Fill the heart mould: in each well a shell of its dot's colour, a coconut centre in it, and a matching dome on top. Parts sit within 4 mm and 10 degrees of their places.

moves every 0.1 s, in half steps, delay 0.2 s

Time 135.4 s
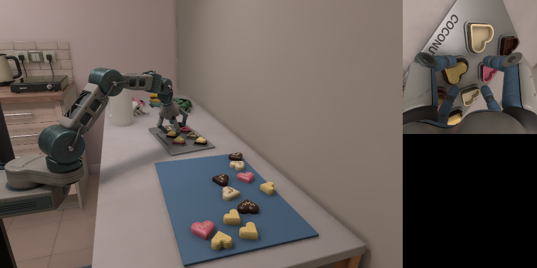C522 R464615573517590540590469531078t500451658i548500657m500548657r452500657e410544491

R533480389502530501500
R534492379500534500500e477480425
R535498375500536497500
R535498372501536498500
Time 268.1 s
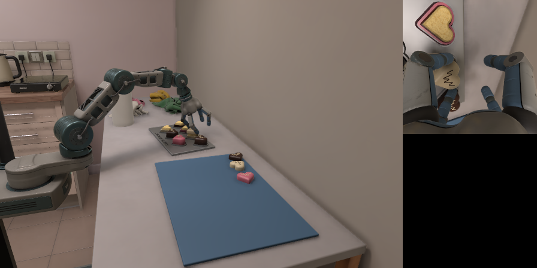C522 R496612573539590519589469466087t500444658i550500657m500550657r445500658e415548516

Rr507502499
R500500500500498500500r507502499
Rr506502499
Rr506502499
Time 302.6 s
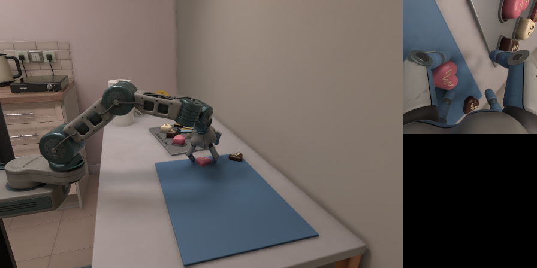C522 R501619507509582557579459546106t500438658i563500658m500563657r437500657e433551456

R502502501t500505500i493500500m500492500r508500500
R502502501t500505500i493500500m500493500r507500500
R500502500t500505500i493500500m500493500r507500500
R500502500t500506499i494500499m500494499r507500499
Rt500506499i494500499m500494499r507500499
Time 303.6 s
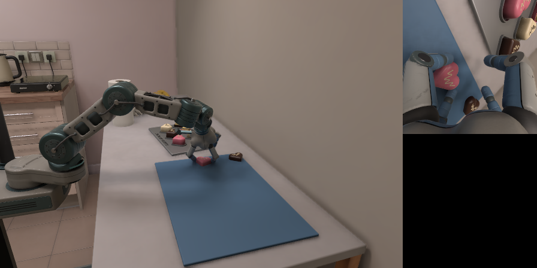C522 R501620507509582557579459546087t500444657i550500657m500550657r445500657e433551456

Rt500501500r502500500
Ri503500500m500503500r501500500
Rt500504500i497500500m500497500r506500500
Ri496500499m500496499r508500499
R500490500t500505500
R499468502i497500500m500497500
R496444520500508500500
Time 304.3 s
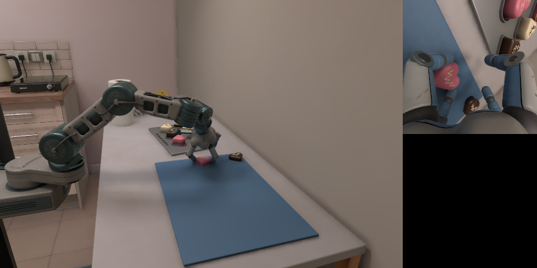C522 R501619507509582557579459546087t500444657i551500657m500551657r445500657e433551456

R491432550500518500500r507501499
R486436588500528500500
R481456612500538500500
R476478624500544500500e429448574
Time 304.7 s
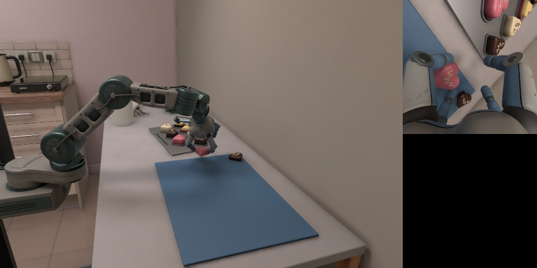C522 R500608514514582556583459539085t500444657i549500657m500548657r445500657e429546459

R474492627500548500500
R476496627498548499500
R477498630498548499500
R474500630498548499500
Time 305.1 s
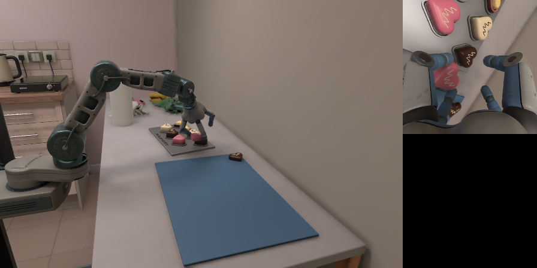C522 R496604539530582549591460511085t500445657i549500657m500548657r445500657e416536474

R474500630498550499500t500504500i501500500m500501500r507501500
R473502624498548499500r507501500
R474508617498544499500r507501500
R481514591498534499500r507501500
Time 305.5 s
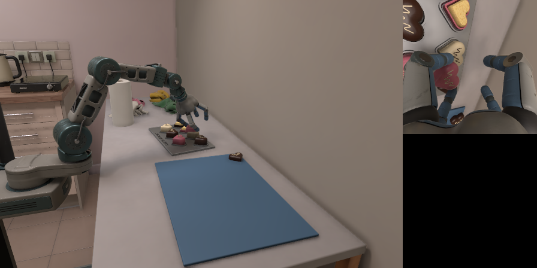C522 R491604565544582536590460480085t500444658i549500657m500549657r444500657e408535495

R486524559498524499500r507501499
R494524532500514497500i499500500r507501499
R498514512r507501499
Rr507502499
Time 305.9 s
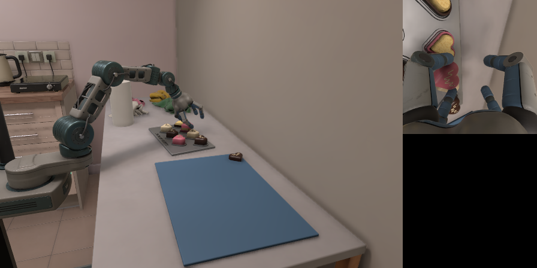C522 R488606581551582525584460463086t500444658i549500657m500549657r445500658e405540515

Rr507502499
Rr507502499
R500500503r507502499
R498502514r507502499
R494502529r507502499
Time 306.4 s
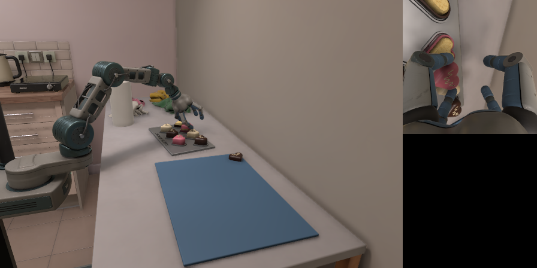C522 R488608582552582524582459461086t500444658i549500657m500549657r445500658e404541517

R490504539500498500500m500499500r507502500
R491506542r507502500
R493510536500498500500r507502500
R493514530r507502499
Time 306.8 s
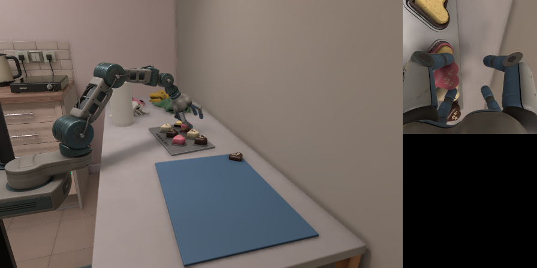C522 R487609588552582524583459461086t500444658i549500657m500549657r445500657e404543521

R496514517r507502499
R499514507r507502499
R502516501r507502499
R500516500r507502499
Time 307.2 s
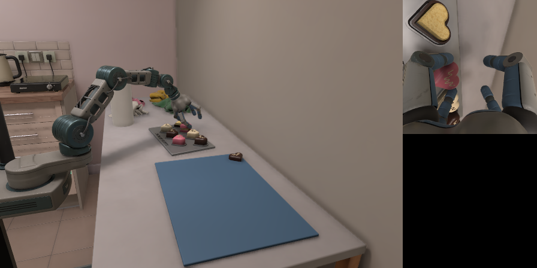C522 R485611594551582525583459462085t500444658i549500657m500548657r445500658e404546526

R500510500r507502499
Rr507502499
Rr507502499
Rr507502499
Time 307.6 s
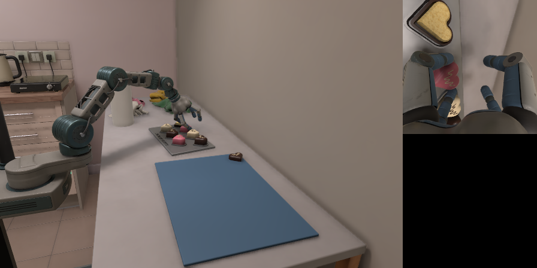C522 R485614594552582525583459462085t500444658i549500657m500548657r445500658e405547526

Rr507502500
Rt500502500r503501500
Rt500501500r501500500
R502500501t500498500i502500500m500502500r498500500
Rt500496500i505500500m500505500r496500500
Rt500491500i514500500m500514500r491500500
Rt500491499r491500499
Rt500497500r496500500
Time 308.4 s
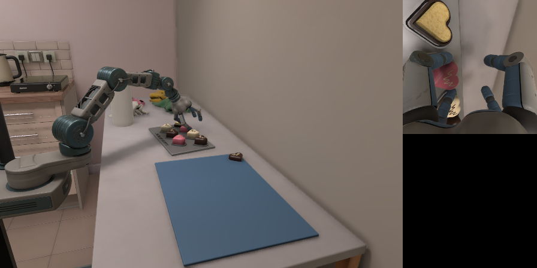C522 R486614594552582525583459462091t500441658i552500657m500551657r442500658e405547526

Rt500501500m500504500
Rr502500500
R500496500
R500478497t500501500
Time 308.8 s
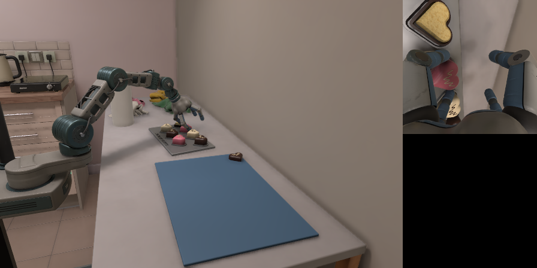C522 R486614594552582525583459462107t500436658i562500657m500562657r436500658e405547526

R506456490500502500500
R525446461501510498500
R547452429501518496500t500505500i495500500m500495500r505500500
R561470403502524494500
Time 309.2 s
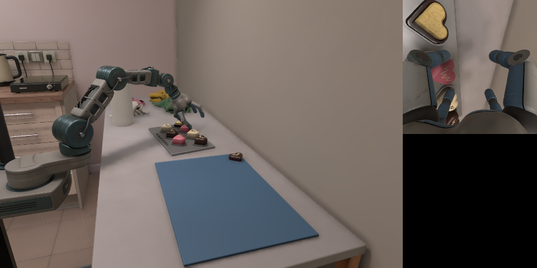C522 R486608593552582525583459461106t500437658i563500657m500562657r437500657e404546526

R568486392502528494500t500505500r505500500
R572494388502530494500t500503500i494500500m500494500r506500500
R573496386501530493500t500501500i499500500m500499500r501500500
R572498388501530493500
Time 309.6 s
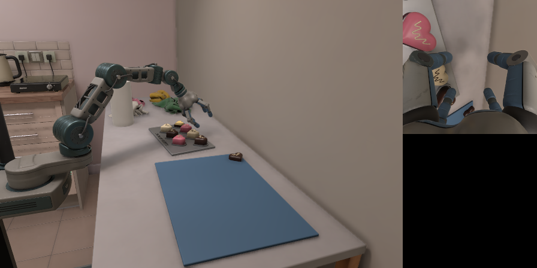C522 R499603573559579516573457446097t500442658i558500657m500558657r442500657e406542518

R573500386501530493500r499500500
R572500388501530493500
R571500385499530492500
R570502386499530492500
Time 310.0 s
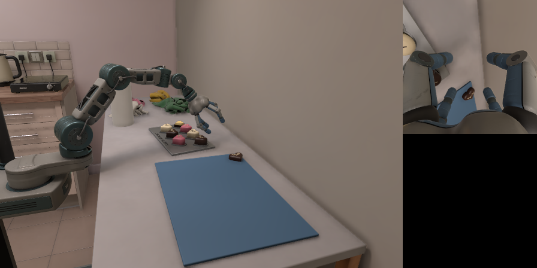C522 R515602548565576503557454432095t500443658i557500657m500557657r443500657e412542511

R570508389498530493500
R565520398498528493500
R554530415498522493500
R536538442498516496500
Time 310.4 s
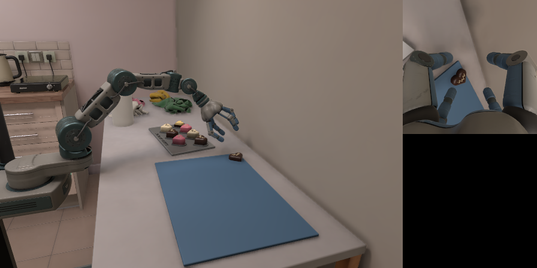C522 R530603524567573488539452422095t500443658i557500657m500557657r443500657e420547506

R520538467500508497500
R506526490
hold
hold
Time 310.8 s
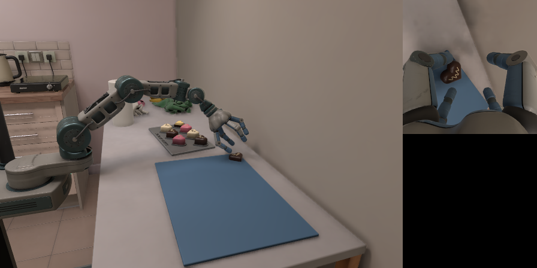C522 R536611513568571481530450419095t500443658i557500657m500557657r443500657e426553504

hold
hold
R512502492498502499500
R523506483
R531518476
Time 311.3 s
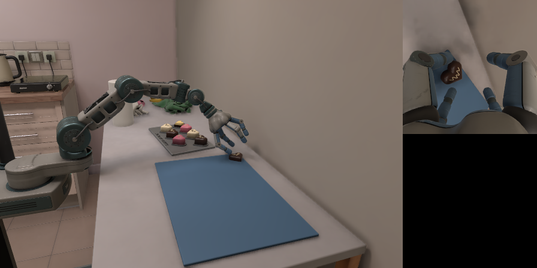C522 R536611513568571482530450419095t500443658i557500657m500557657r443500657e426553504

R529526475
R519530484
R507528495
R500516500
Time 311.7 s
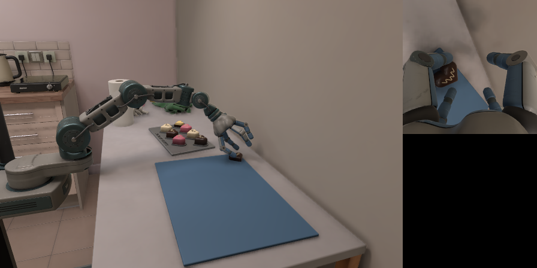C522 R542614509568571480529450419095t500443658i557500657m500557657r443500657e431558503

R500506500
hold
Rt500501500i498500500m500498500r502500500
R500502500t500504500i493500500m500493500r507500500
hold
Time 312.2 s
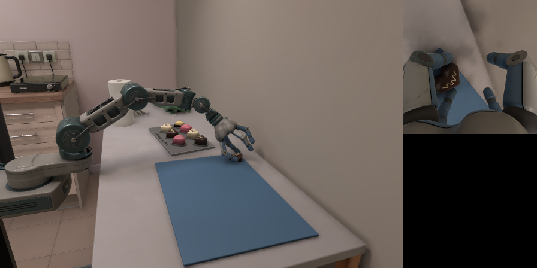C522 R543618508568570481529450419095t500443658i557500657m500557657r443500657e432560502

R500502500t500505499i493500499m500493499r507500499
R500502500t500506499i494500499m500494499r507500499
R500504500i495500499m500495499
Rt500505500i496500500m500496500r507500500
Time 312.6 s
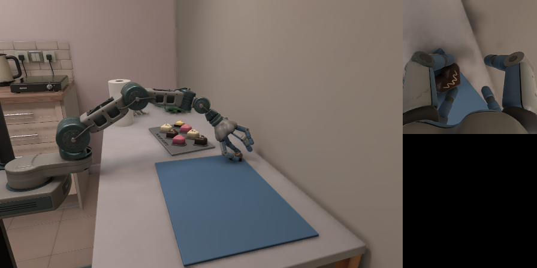C522 R543619508568570481529450419084t500447657i550500657m500550657r449500657e432560502

R500502500
hold
Rr505500499
Rt500503499i501500500m500501500r504500499
Rt500502500i503500501m500503501r503500500
Rr502500500
hold
Rt500504500i498500500m500498500r506500499
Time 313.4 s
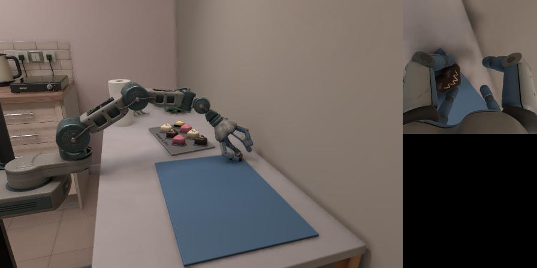C522 R543619508568570481529450419079t500448657i547500657m500546657r449500657e432560502

Ri497500499m500497499r507500499
R500492500
R500472500t500504499
R484448497500504500500
R458434491500512500500
R426440485500520500500
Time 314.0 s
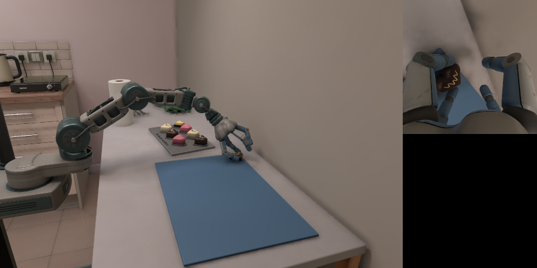C522 R543617508568571481529450419077t500448658i545500657m500545657r449500657e431559502

R401458481500526500500e438428499
R385476478500532500500
R379490473499534502500
R377498475499534502500
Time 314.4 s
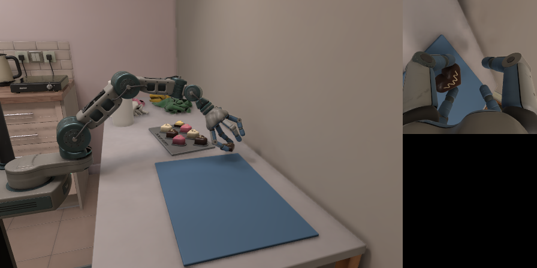C522 R532606506566570474521450416077t500449657i545500656m500545657r449500657e422547503

R378500477499534502500
R384500476499532502500
R395504479499530502500
R416512481499524502500
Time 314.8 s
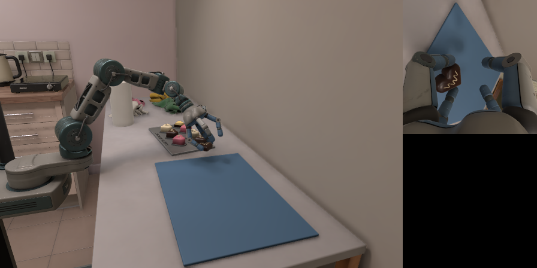C522 R504604500558570459499450413077t500449657i545500656m500545656r449500657e408536503

R444520489499518502500
R470520493
hold
R496504499502502501500
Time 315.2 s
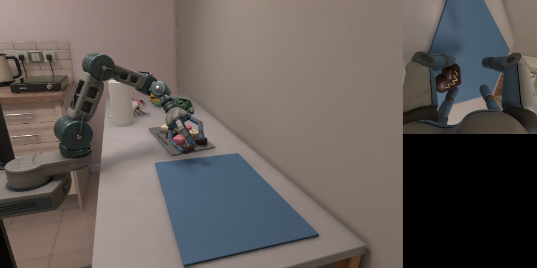C522 R486606496550570450485450415077t500449657i545500656m500545656r449500657e400532504

R500500500
hold
R500502500
R498512499
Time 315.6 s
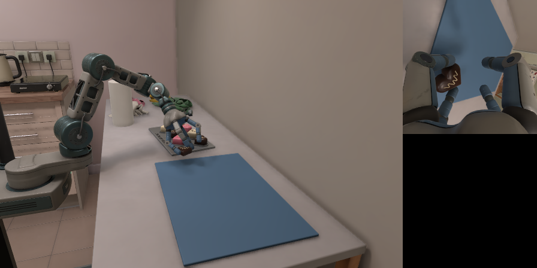C522 R484608496549571449483450415077t500449657i545500656m500545656r449500657e400532505

R500522500
R500532500
R500536500t500504500r506501499
R498534499r506501499
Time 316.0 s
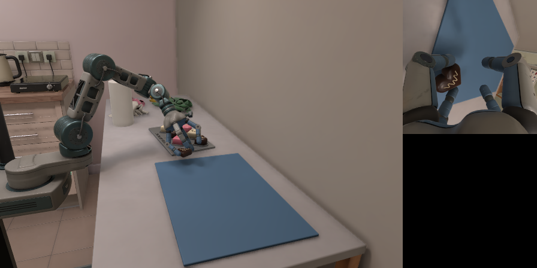C522 R484610496549571449483450415077t500449657i545500656m500545656r449500657e400533505

R500526500r506501499
R500520500r506501499
R500514500r506501499
R501508498r506502499
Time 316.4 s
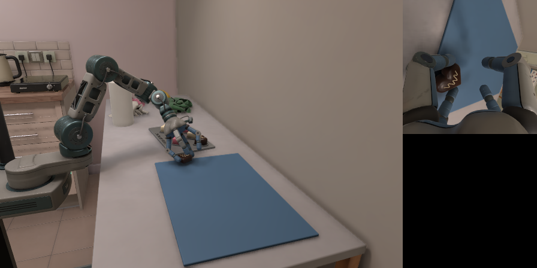C522 R484617496549571449483450415077t500448657i545500656m500545656r449500657e402534506

Rr506502499
Rr506502499
Rr506502499
Rr506502499
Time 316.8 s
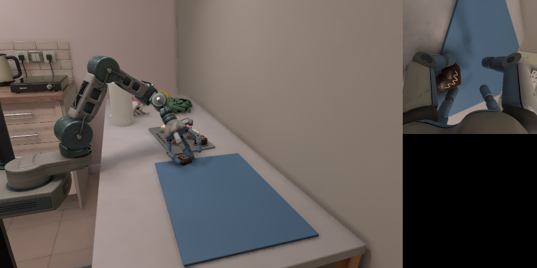C522 R484619496549571449483450415077t500448657i545500656m500545656r449500657e403535507

Rt500502500r503501500
Rt500499500r501500500
R498498499t500498500i502500500m500502500r498500500
Rt500496500i505500500m500505500r496500500
R500496497t500493500i511500501m500511501r492500500
R501496498t500493500i510500501m500511501r493500500
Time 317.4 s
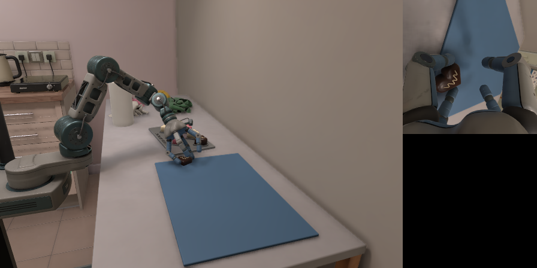C522 R484619496549571449483450415079t500447658i545500656m500545657r448500657e403535507

R500496500t500494500i508500501r497500500
hold
Rm500502500
hold
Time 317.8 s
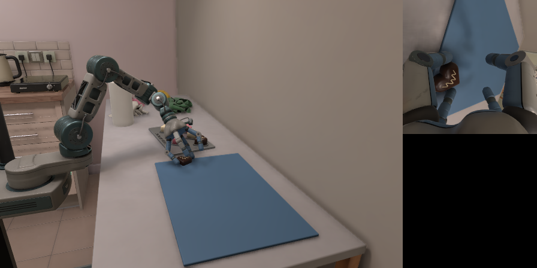C522 R484618496549571449483450415095t500441658i554500657m500555657r442500658e403534506

hold
R500478500500496500500
R502456501500490500500t500499500
R502446501500472500500t500503500
R503454503500452503500t500499500i506500500m500506500r495500500
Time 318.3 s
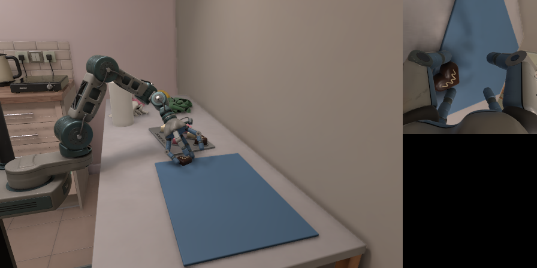C522 R484616496549571449484450415100t500438658i557500658m500557657r442500658e402534506

R502466504500438503500
R502476504503434503500
R499484507503430503500
R498490509502428504500
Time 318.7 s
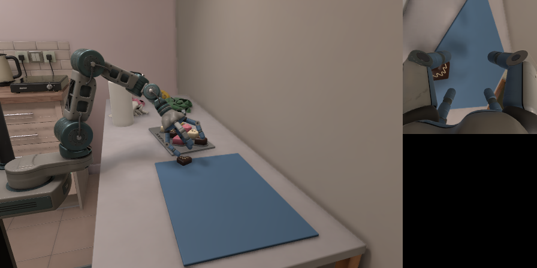C522 R485607497561571466511450414104t500438658i561500658m500561657r439500658e392527493

R498496509502428504500
R498498509502430504500
R496500507502430504500
R494500508500428503500
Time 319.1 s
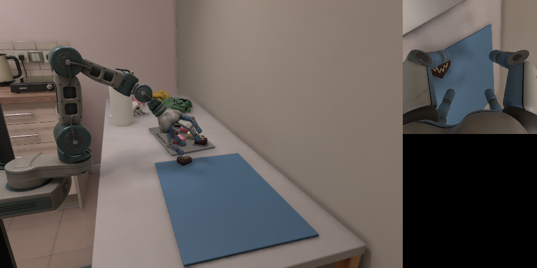C522 R485605499569573496548451427106t500437658i562500658m500563657r437500658e383524473

R492500509500428503500
R492500509500428503500
R492504506499428504500
R490506505499428504500
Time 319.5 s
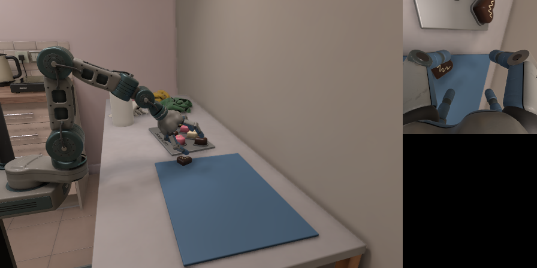C522 R484605503559574532580452465106t500437658i563500658m500563657r437500658e384525461

R489508504500428503500
R489510504500428503500
R489514501499434504500
R489520501499442504500
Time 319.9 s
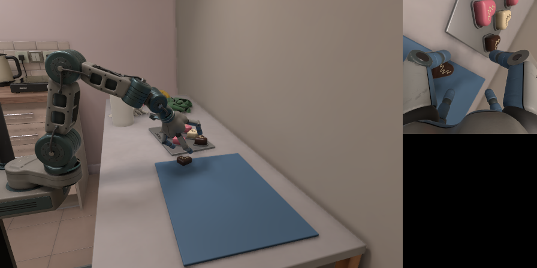C522 R480605505534576555588453510106t500437658i563500658m500563657r437500658e397527453

R492526501499456502500
R494526500500470500500
R497516500500484500500
R498506499
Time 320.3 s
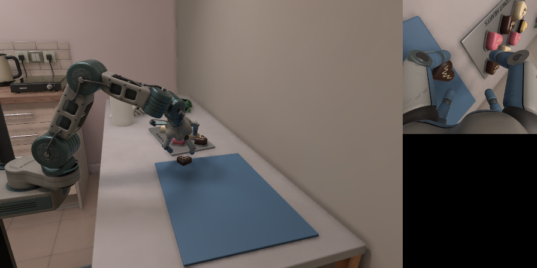C522 R477609506508577563577455545106t500437658i563500658m500563657r437500658e412534450

hold
hold
hold
R508506506502502501500
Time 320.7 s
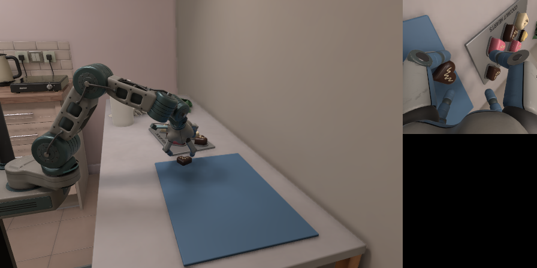C522 R477611505504577564574455551106t500437658i563500658m500563657r437500658e415536449

R515512513
R517522514
R512530513
R506530505
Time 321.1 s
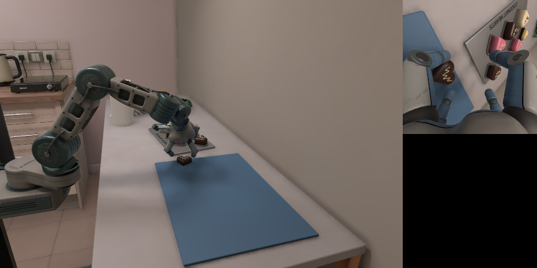C522 R478612507504577564574455550106t500437658i563500658m500563657r437500658e417537450

R502524501
R500514500
hold
hold
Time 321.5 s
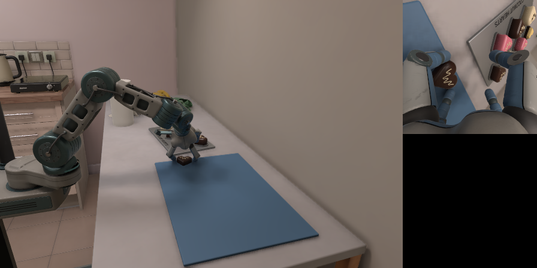C522 R480618508504577564574455550106t500437658i563500658m500563657r437500657e420539451

Ri499500500m500499500r501500500
Rt500504500i494500500m500494500r506500500
Rt500505500i493500500m500492500r507500500
R500504500t500505500i493500500m500493500r507500500
Rt500505500i493500500m500493500r507500500
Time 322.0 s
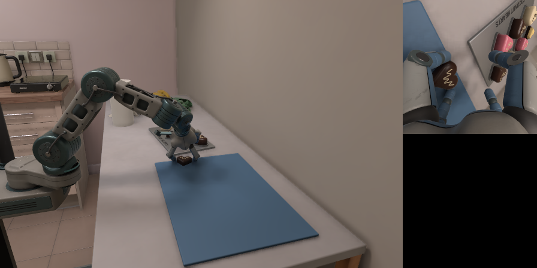C522 R480618508504577564574455550102t500439658i560500658m500560657r440500657e420539451

R500502500t500506499i494500499m500494499r507500499
R500504500t500506499i494500499m500494499r507500499
Rr507500499
Rt500501500i503500500m500503500r501500500
